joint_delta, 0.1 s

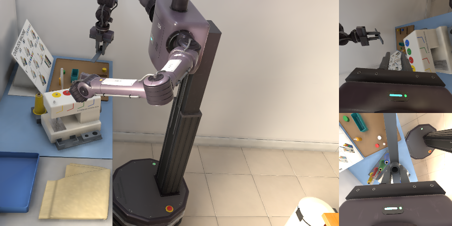R joints 113 64 -109 137 -84 7 100, 337 -228 351, 0 -1 -100, -88 47 -1, 21. L joints 92 56 -113 102 -25 51 133, 437 65 361, -25 -88 -41, 22 36 -91, 30. Torso joints 871. Base. Camera 627 1388 1282, -33 -72 -61, -94 28 18

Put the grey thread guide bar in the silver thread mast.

R569460478502515556547479 L437438539461557543541500 B500500500
